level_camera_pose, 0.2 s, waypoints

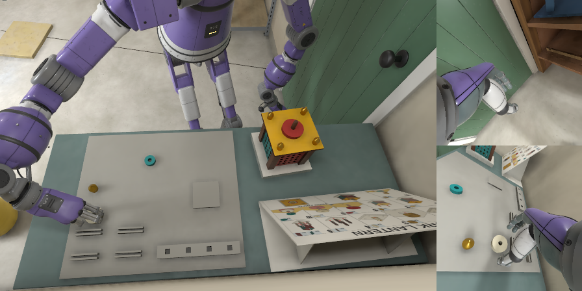R -348 690 155, 0 100 -1, 96 0 -28, 72, tips 15 3 124, 24 91 126, 6 90 126, -10 40 66. L 321 1101 722, -8 100 2, -97 -8 24, 40, tips 15 -19 124, 21 -74 125, 4 -74 125, -12 -75 122. Base. Camera 1572, 2 89 46, 100 -2 0
R413673289500600499596500472072t500500500i500500500m500500500r500500500 L580775431492600502403492524040t500500500i500500500m500500500r500500500 B500500500

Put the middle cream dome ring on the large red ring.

R414673289500600499596500472070t500503500i499499500m500498500
